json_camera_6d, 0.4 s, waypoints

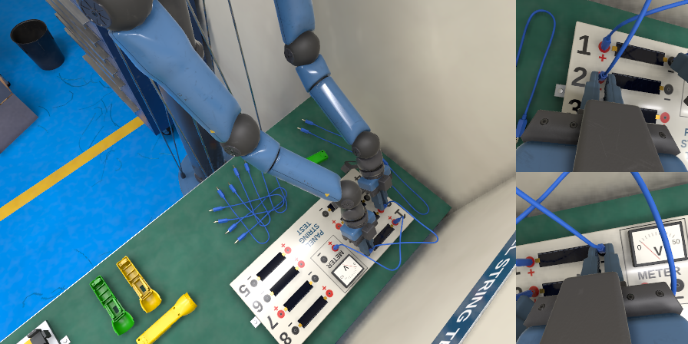R 321 223 946, 41 74 53, -73 62 -29, 12. L 385 98 1002, 39 78 50, -73 59 -34, 12. Base. Camera 1011, -1 -44 -90
{"right": {"position": [0.321, 0.223, 0.946], "rotation": [0.542, 0.267, -0.797, -0.731, 0.617, -0.291], "gripper": 0.012}, "left": {"position": [0.385, 0.098, 1.002], "rotation": [0.559, 0.234, -0.795, -0.734, 0.586, -0.343], "gripper": 0.012}, "base": [0.000, 0.000, 0.000]}

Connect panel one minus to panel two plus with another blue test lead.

{"right": {"position": [0.322, 0.227, 0.953], "rotation": [0.546, 0.280, -0.790, -0.737, 0.609, -0.293], "gripper": 0.000}, "left": {"position": [0.385, 0.102, 1.011], "rotation": [0.563, 0.241, -0.790, -0.733, 0.587, -0.344], "gripper": 0.000}, "base": [0.000, -0.001, 0.000]}
